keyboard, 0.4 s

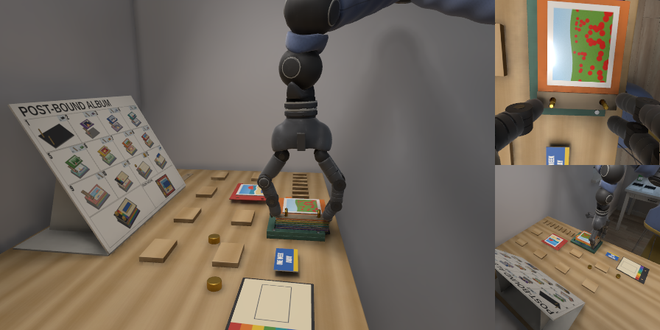R 105 236 626, 4 100 -1, 99 -4 -15, 81, tips 0 -52 177, 15 55 178, -15 48 178. Base. Camera 295, 0 23 97, 100 1 0

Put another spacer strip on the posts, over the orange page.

> a1 r10 w2 z3 thumb 0 -2 0 middle 0 1 1
